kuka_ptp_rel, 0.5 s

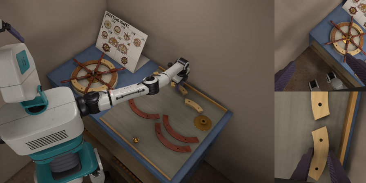R joints 79 96 -102 36 -71 71 -86, 172 -848 29, 5 -11 -99, 41 -90 12, 36. L joints 142 19 -85 66 -55 106 -131, 417 52 529, 27 -25 -93, -23 -95 19, 128. Torso joints 361. Base. Camera -639 -185 1311, 55 -24 -80, -39 -92 0

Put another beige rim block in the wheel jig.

R: PTP_REL {A1 0.73, A2 1.93, A3 7.99, A4 3.01, A5 -7.90, A6 4.58, A7 2.00}
R: GRIP(0.1)
L: PTP_REL {A1 -0.01, A2 0.11, A3 0.01, A4 0.09, A5 0.01, A6 -0.01, A7 0.00}
